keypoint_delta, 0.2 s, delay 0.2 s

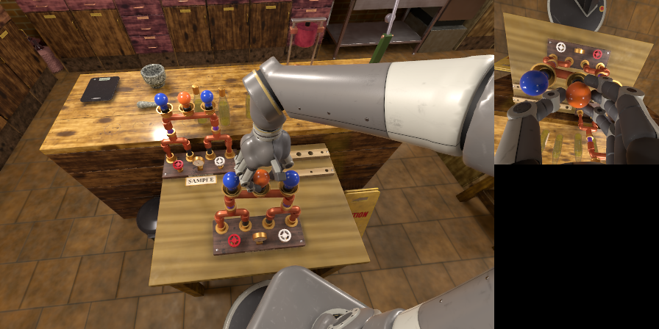R 42 520 323, 0 100 0, -97 0 -22, 42, tips 0 -30 176, 30 21 177, 0 35 179, -30 22 177. Base. Head 32 55. Camera 922, 0 82 57, 100 0 0

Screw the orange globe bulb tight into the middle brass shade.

R501502499475501456521500541t500509498i500501499m500487497r500501500 B500500500 E499500
